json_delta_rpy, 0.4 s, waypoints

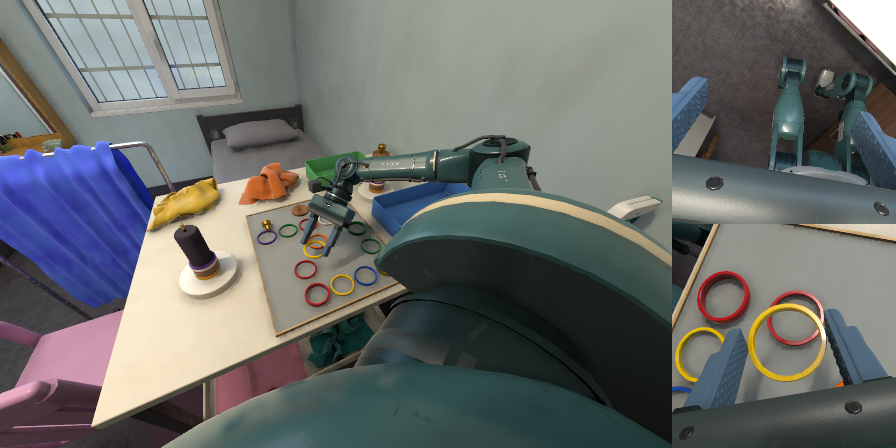R 380 -332 77, -5 70 -71, 100 6 0, 60. L 350 225 343, 0 0 -100, 0 -100 0, 110. Base. Head -50 41. Camera 84 -64 490, 49 -58 -65, -76 -65 0

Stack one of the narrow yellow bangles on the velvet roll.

{"right": {"position": {"x": 82.8, "y": 92.2, "z": 79.6}, "rotation": {"roll": 0.4, "pitch": -0.2, "yaw": -23.2}, "grip": 0.45}, "left": {"position": {"x": 0.2, "y": 0.0, "z": -0.1}}, "base": {"forward": 0.0, "left": 0.2, "turn_left": 0.0}, "head": {"pan": 0.1, "tilt": 0.0}}
